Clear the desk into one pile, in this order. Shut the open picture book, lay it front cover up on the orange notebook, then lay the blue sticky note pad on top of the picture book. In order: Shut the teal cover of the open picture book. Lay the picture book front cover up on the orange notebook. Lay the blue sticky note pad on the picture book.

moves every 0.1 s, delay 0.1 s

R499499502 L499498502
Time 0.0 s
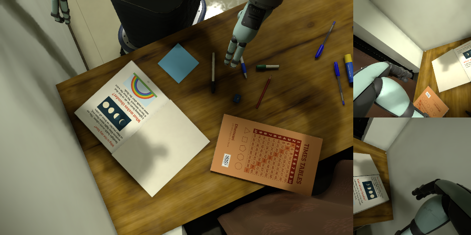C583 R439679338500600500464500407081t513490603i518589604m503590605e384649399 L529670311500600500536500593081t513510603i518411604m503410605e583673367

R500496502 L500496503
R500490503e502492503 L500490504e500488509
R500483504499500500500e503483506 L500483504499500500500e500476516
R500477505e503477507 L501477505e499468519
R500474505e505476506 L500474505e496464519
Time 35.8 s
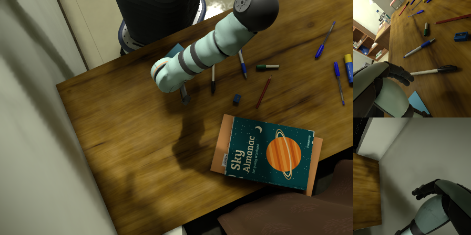C583 R438641338500600500464500407081t513490603i518589604m503590605e390608409 L510759316499600499424499435066t512500604i517422605m504422605e536663325

hold
hold
L500498501
hold
hold
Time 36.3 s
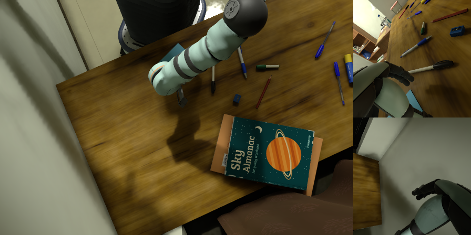C583 R439641338500600500464500407081t513490603i518589604m503590605e390608409 L510763316501600501423502437066t512500604i517422605m504422605e533666325

L500499500
L501499500
hold
hold
L500499501
hold
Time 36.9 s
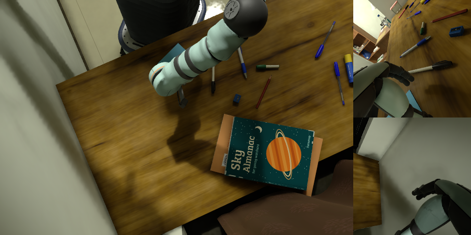C583 R439641338500600500464500407081t513490603i518589604m503590605e390608409 L511763316501600501423502437066t512500604i517422605m504422605e533666325

L500504501
L500512501
L498515504
L494510507500501500500
L491504511500503500500
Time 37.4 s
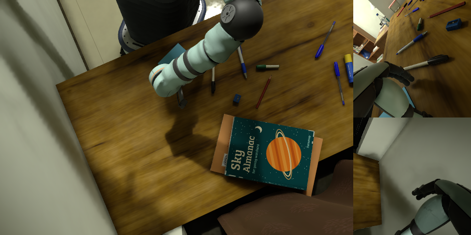C583 R439641338500600500464500407081t513490603i518589604m503590605e390608409 L510768316501600501423502437066t512500604i517422605m504422605e532670324

L488501516500507500500
L485500519500510500500
L484500520500513500500
L484500519500514500500
L484500518500514500500t497499500
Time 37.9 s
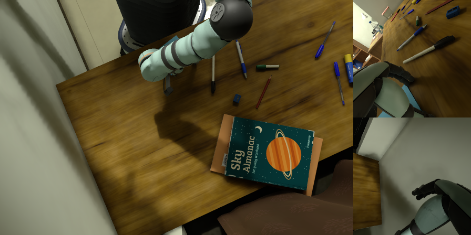C583 R439641338500600500464500407081t513490603i518589604m503590605e390608409 L503769324501600500413501451067t514501604i517422605m504421605e527670324

L485500518501513500500
L487500516501512500500
L491495511498506500500t498493500i500506500m500506500
L497486505495498501500t499488500i500512500m500511500
L499482504491490502500t500488500i500512500m500512500
